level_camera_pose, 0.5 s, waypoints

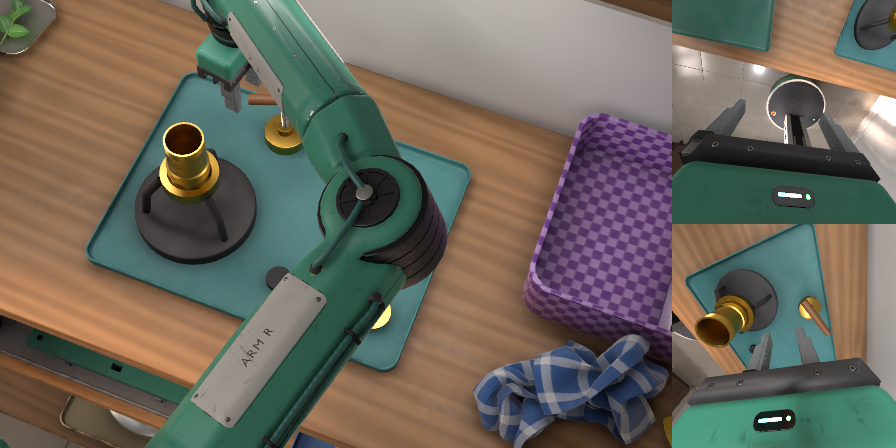R -93 1145 816, 0 100 -1, 52 1 86, 36. L -502 995 637, 1 100 -1, 95 -1 -32, 110. Camera 2095, 2 88 48, 100 -2 0
R477786454500600499552501586036 L375749409501600499595499468110

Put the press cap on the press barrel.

R489799467500600500500500600036
